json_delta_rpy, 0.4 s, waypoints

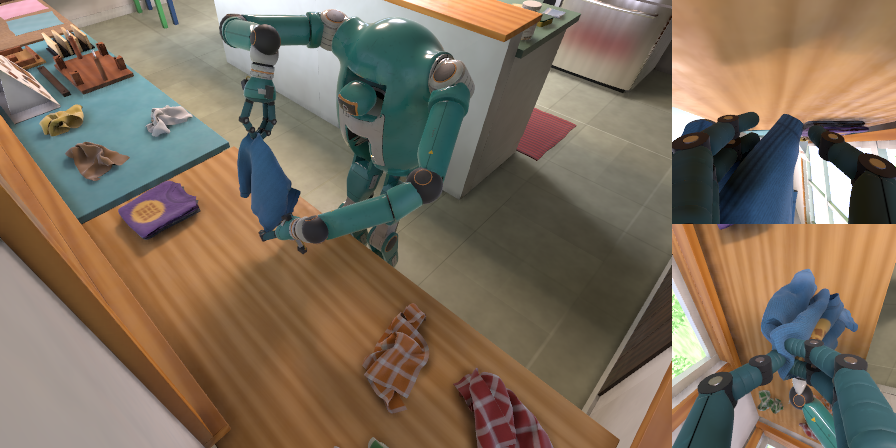R 502 -40 1121, 42 17 -89, -91 4 -42, 0, tips 0 -7 142, 12 8 144, -12 10 145. L 553 38 844, 7 -82 -57, 100 3 8, 48, tips 0 33 146, 12 -32 147, -12 -32 147. Base. Camera 973 759 1761, -46 -48 -74, -72 70 0

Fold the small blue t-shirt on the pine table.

{"right": {"position": {"x": -0.3, "y": -0.2, "z": 1.0}, "thumb": {"thumb_x": 0.0, "thumb_y": 20.8, "thumb_z": -12.9}, "index": {"index_x": 0.0, "index_y": -17.4, "index_z": -8.8}, "middle": {"middle_x": 0.0, "middle_y": -18.0, "middle_z": -9.0}}, "left": {"position": {"x": 0.0, "y": 0.3, "z": -1.2}, "thumb": {"thumb_x": 0.0, "thumb_y": 0.3, "thumb_z": 0.1}, "index": {"index_x": 0.0, "index_y": 0.1, "index_z": 0.1}, "middle": {"middle_x": 0.0, "middle_y": 0.1, "middle_z": 0.1}}, "base": {"forward": 0.9, "left": -0.1, "turn_left": 0.0}}
